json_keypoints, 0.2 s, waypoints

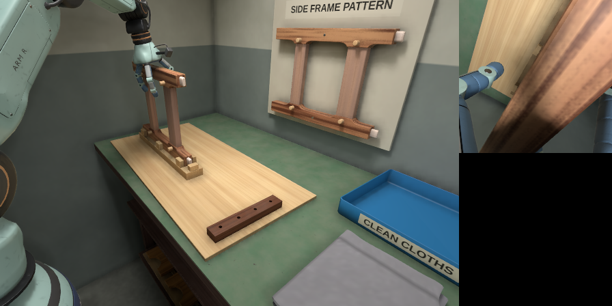R 504 354 269, 17 -3 -98, -97 17 -18, 88, tips 0 -52 146, 45 26 147, -45 26 147. Base. Camera 24 -461 467, 64 62 -45, 69 -72 -1
{"arm": {"points": [483.3, 357.5, 387.1, 556.5, 345.0, 278.5, 451.9, 362.9, 259.5], "thumb": [0.0, -52.3, 146.2], "index": [44.9, 26.2, 146.8], "middle": [-44.6, 25.7, 146.6]}, "base": [0.0, 0.0, 0.000]}

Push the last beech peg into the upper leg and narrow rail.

{"arm": {"points": [475.2, 358.4, 387.8, 558.7, 345.0, 286.9, 456.0, 362.7, 257.7], "thumb": [0.0, -52.4, 146.2], "index": [45.1, 26.4, 146.8], "middle": [-44.9, 25.7, 146.5]}, "base": [0.1, 0.0, 0.000]}
